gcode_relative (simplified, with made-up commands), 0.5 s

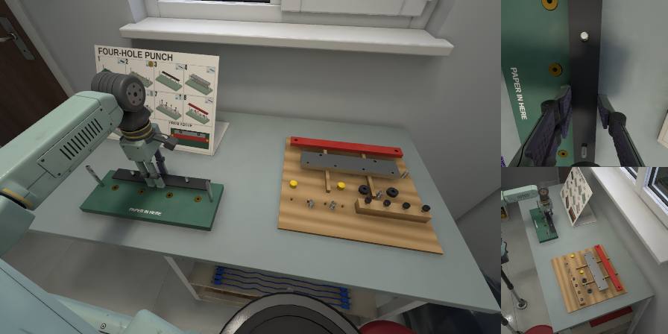R 475 433 52, 0 -1 -100, 96 28 0, 35. Base. Camera 228 35 505, 62 30 -73, 43 -90 0

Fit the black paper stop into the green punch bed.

G91 G1 X-0.1 Y0.0 Z-9.5 A0.0 B0.0 C0.0 S24.2
